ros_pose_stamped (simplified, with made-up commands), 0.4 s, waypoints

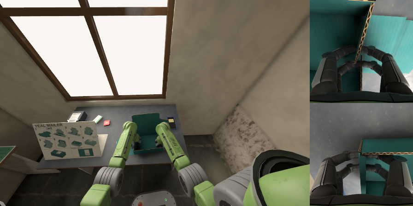R 459 -131 19, 0 -6 -100, 3 100 -6, 6, tips 18 -6 126, 18 15 127, -18 16 127, -18 -5 130. L 505 99 10, -1 0 -100, -1 100 0, 0, tips 20 -1 134, 18 -16 139, -18 -7 129, -18 8 129. Base. Camera 111 -14 868, 70 -10 -70, -14 -99 0
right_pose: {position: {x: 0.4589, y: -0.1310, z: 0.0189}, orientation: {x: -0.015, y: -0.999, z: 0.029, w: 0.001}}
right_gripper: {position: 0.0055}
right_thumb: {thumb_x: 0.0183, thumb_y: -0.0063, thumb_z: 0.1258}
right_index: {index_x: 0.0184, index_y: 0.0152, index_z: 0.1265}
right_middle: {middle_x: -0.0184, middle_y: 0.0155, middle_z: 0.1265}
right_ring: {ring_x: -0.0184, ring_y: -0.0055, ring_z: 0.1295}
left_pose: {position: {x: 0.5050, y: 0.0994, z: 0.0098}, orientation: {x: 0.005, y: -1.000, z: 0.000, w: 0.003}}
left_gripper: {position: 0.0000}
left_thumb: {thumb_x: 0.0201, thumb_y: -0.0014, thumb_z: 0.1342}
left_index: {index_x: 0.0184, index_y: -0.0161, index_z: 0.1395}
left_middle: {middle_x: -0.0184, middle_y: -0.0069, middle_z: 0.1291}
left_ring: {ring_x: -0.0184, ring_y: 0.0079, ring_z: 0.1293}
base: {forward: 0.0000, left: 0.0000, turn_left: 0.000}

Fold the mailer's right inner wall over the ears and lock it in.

right_pose: {position: {x: 0.4602, y: -0.1244, z: 0.0141}, orientation: {x: -0.013, y: -1.000, z: 0.028, w: 0.001}}
right_gripper: {position: 0.0000}
right_thumb: {thumb_x: 0.0183, thumb_y: -0.0015, thumb_z: 0.1229}
right_index: {index_x: 0.0184, index_y: 0.0046, index_z: 0.1205}
right_middle: {middle_x: -0.0184, middle_y: 0.0039, middle_z: 0.1204}
right_ring: {ring_x: -0.0184, ring_y: 0.0148, ring_z: 0.1143}
left_pose: {position: {x: 0.4992, y: 0.1007, z: 0.0133}, orientation: {x: 0.005, y: -1.000, z: -0.003, w: 0.008}}
left_gripper: {position: 0.0023}
left_thumb: {thumb_x: 0.0201, thumb_y: 0.0013, thumb_z: 0.1344}
left_index: {index_x: 0.0184, index_y: -0.0172, index_z: 0.1397}
left_middle: {middle_x: -0.0184, middle_y: -0.0091, middle_z: 0.1293}
left_ring: {ring_x: -0.0184, ring_y: 0.0091, ring_z: 0.1294}
base: {forward: 0.0000, left: 0.0002, turn_left: 0.001}
